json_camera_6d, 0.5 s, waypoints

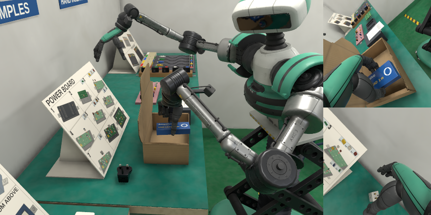R -226 -220 1256, 2 91 41, -99 8 -13, 96, tips 15 -12 123, 21 106 124, 4 106 125, -13 107 122, -28 104 102. L 38 65 939, -6 91 41, 0 41 -91, 43, tips 15 -19 124, 24 -78 125, 7 -77 125, -11 -43 56, -22 -42 51. Base. Camera 571, -3 -91 -42
{"right": {"position": [-0.226, -0.220, 1.256], "rotation": [0.148, 0.407, -0.902, -0.989, 0.078, -0.127], "gripper": 0.096, "thumb": [0.015, -0.012, 0.123], "index": [0.021, 0.106, 0.124], "middle": [0.004, 0.106, 0.125], "ring": [-0.013, 0.107, 0.122], "little": [-0.028, 0.104, 0.102]}, "left": {"position": [0.038, 0.065, 0.939], "rotation": [0.998, 0.060, 0.024, -0.002, 0.411, -0.912], "gripper": 0.043, "thumb": [0.015, -0.019, 0.124], "index": [0.024, -0.078, 0.125], "middle": [0.007, -0.077, 0.125], "ring": [-0.011, -0.043, 0.056], "little": [-0.022, -0.042, 0.051]}, "base": [0.000, 0.000, 0.000]}

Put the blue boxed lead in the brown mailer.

{"right": {"position": [-0.225, -0.219, 1.256], "rotation": [0.147, 0.410, -0.900, -0.989, 0.084, -0.123], "gripper": 0.096, "thumb": [0.015, -0.012, 0.123], "index": [0.021, 0.106, 0.124], "middle": [0.004, 0.106, 0.125], "ring": [-0.013, 0.107, 0.122], "little": [-0.028, 0.104, 0.102]}, "left": {"position": [0.017, 0.040, 1.010], "rotation": [0.995, 0.096, -0.038, -0.074, 0.401, -0.913], "gripper": 0.029, "thumb": [0.016, -0.046, 0.117], "index": [0.023, -0.068, 0.123], "middle": [0.006, -0.059, 0.120], "ring": [-0.011, -0.043, 0.055], "little": [-0.022, -0.041, 0.051]}, "base": [0.000, 0.000, 0.000]}
